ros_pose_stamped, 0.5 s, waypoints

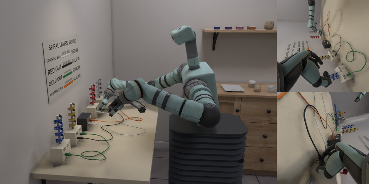R 658 -160 34, 48 0 -88, 0 100 0, 2, tips 15 28 90, 16 47 92, 6 37 55. L 468 422 241, 66 20 -72, -29 96 0, 15, tips 14 -20 91, 14 -59 91, 5 -36 62. Base. Camera 217 1477 659, 11 -95 -28, -99 -11 0
right_pose: {position: {x: 0.6575, y: -0.1600, z: 0.0344}, orientation: {x: 0.001, y: 0.968, z: -0.001, w: 0.249}}
right_gripper: {position: 0.0018}
right_thumb: {thumb_x: 0.0151, thumb_y: 0.0278, thumb_z: 0.0902}
right_index: {index_x: 0.0164, index_y: 0.0471, index_z: 0.0917}
right_middle: {middle_x: 0.0056, middle_y: 0.0373, middle_z: 0.0547}
left_pose: {position: {x: 0.4675, y: 0.4225, z: 0.2408}, orientation: {x: -0.137, y: 0.917, z: 0.053, w: 0.370}}
left_gripper: {position: 0.0148}
left_thumb: {thumb_x: 0.0139, thumb_y: -0.0202, thumb_z: 0.0907}
left_index: {index_x: 0.0141, index_y: -0.0587, index_z: 0.0912}
left_middle: {middle_x: 0.0051, middle_y: -0.0365, middle_z: 0.0622}
base: {forward: 0.0000, left: 0.0000, turn_left: 0.000}

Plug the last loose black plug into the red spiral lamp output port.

right_pose: {position: {x: 0.6673, y: -0.1624, z: 0.0350}, orientation: {x: 0.001, y: 0.968, z: -0.001, w: 0.250}}
right_gripper: {position: 0.0005}
right_thumb: {thumb_x: 0.0169, thumb_y: 0.0459, thumb_z: 0.0799}
right_index: {index_x: 0.0197, index_y: 0.0291, index_z: 0.0787}
right_middle: {middle_x: 0.0056, middle_y: 0.0373, middle_z: 0.0525}
left_pose: {position: {x: 0.4677, y: 0.4227, z: 0.2405}, orientation: {x: -0.137, y: 0.918, z: 0.053, w: 0.370}}
left_thumb: {thumb_x: 0.0144, thumb_y: -0.0193, thumb_z: 0.0905}
left_middle: {middle_x: 0.0056, middle_y: -0.0364, middle_z: 0.0626}
